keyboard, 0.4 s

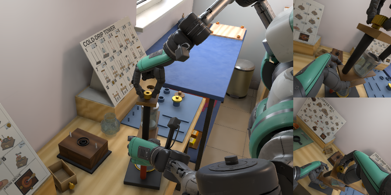R 23 406 638, 0 100 0, -98 0 20, 16, tips 14 31 124, 24 63 125, 6 62 125, -10 42 56, -22 42 51. L 19 582 632, 13 53 84, 99 0 -16, 35, tips 16 -11 125, 16 -77 125, 6 -45 62, -10 -43 56, -22 -42 51. Base. Camera 1565, 2 55 83, 100 -4 0

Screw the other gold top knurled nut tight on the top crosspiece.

R> a1 s1 e41 x15 L> x15
